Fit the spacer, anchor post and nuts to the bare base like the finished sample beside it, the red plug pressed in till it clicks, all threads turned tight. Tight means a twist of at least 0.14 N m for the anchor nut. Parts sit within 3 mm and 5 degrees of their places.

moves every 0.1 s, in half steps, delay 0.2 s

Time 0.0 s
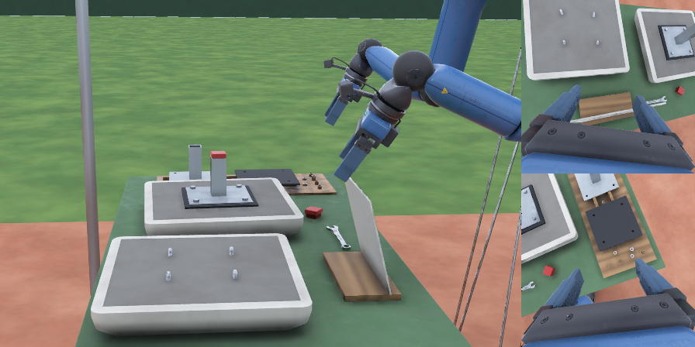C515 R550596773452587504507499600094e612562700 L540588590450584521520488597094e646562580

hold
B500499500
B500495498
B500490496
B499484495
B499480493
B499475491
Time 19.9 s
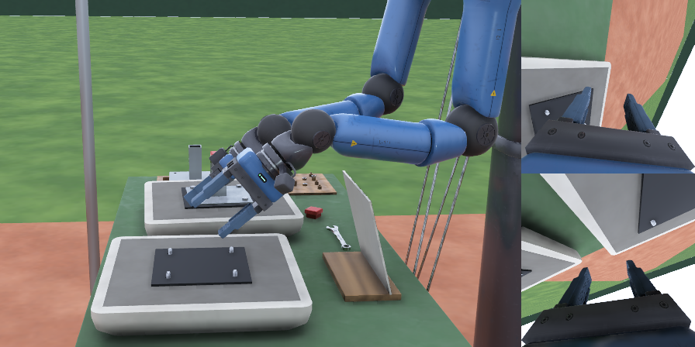C515 R462613622424564493505496400064e572562670 L478594536424564486436423498060e596565573

R489486527577434507500 L508428480489498498500
R491488526577436507500 L508428480491496498500
R491488526577436507500 L510430480491496498500
R491488528576436505500 L508430480491498498500
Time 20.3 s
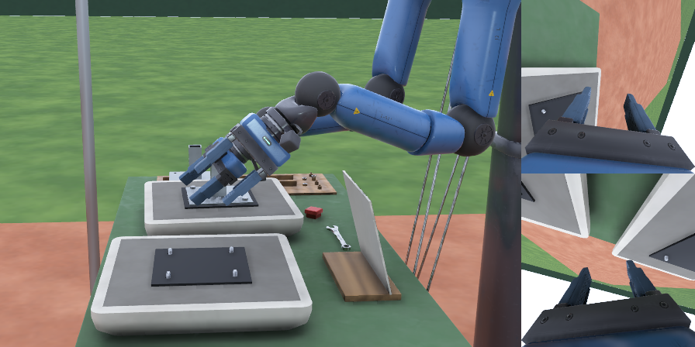C515 R459610628423564492549550428064e573562672 L480578532425564480435424502060e594564572

R489486529577436507500 L508430480491498496500
R489486529577436507500 L510430480491498496500
R489486527577436507500 L511430482491498498500
R489486529577436507500 L508430480493498497500
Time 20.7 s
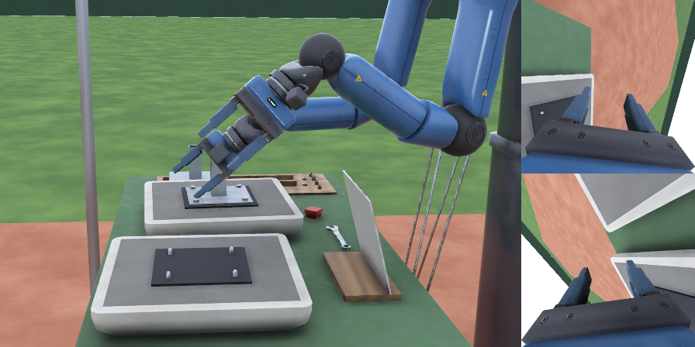C515 R457608634424564492564576496064e573563674 L482563527428564475433426506060e588564570

R490486531577436507500 L508430480493498497500
R488484533575436508500 L509432482493498497500
R488484533575436508500 L509440484495498497500
R487484535575436508500 L508446486496498499500
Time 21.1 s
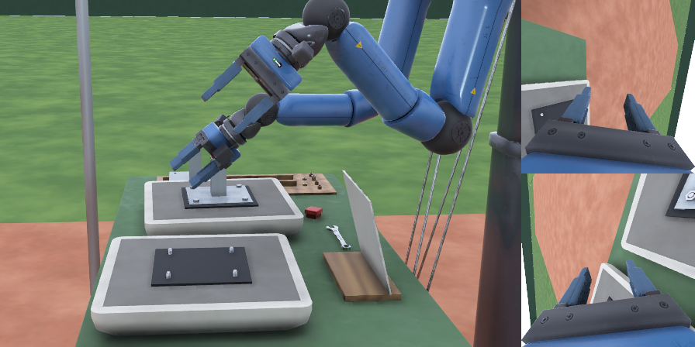C515 R455604640424564492545561565064e573563676 L484547523429564470431428509060e580562565

R487482537569442507500 L506456489498498498500
R488482535558450505500 L504466491
R491486526542466504500 L503478493
R493492518525480503500 L501488496498500500500
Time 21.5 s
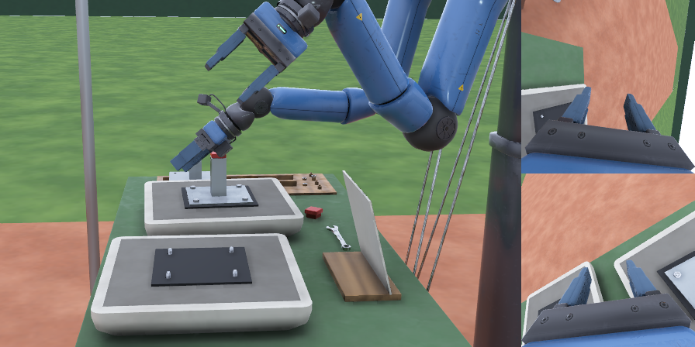C515 R452601648424564492504517598064e573563677 L486537520431564468430429509060e573559561

R496496509513490502500 L500494498
R498498502
hold
R500500500500500500500
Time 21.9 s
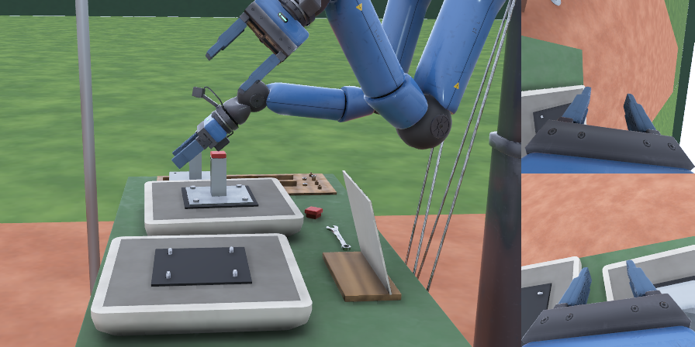C515 R450599651424564492490500599064e572563677 L486534519431564467430429510060e572559561

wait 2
B500497500
B499492500
B498486500
B497480500
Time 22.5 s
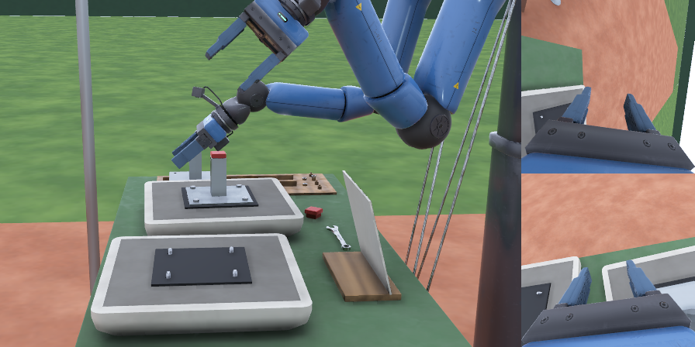C515 R450599652424564492490500599064e572563679 L486534520431564467430429510060e572559562

B496474500
B495469501
B495464501
B494460500
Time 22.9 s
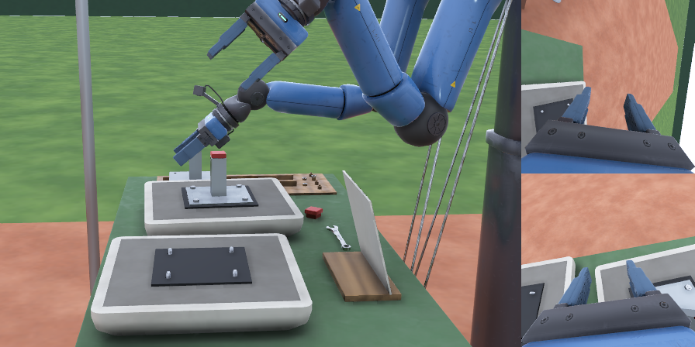C515 R451599661424564492490500599064e573563690 L486534529431564467430429510060e572559573

B493457500
B493453501
B493450501
B492447500
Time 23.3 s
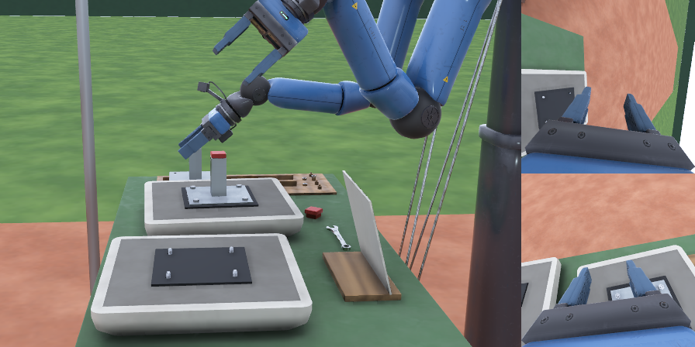C515 R452599680424564492489500599064e574563709 L487534548431564467430429510060e573559592

L501498504 B491445500
B492443501
B492443501
B491442501
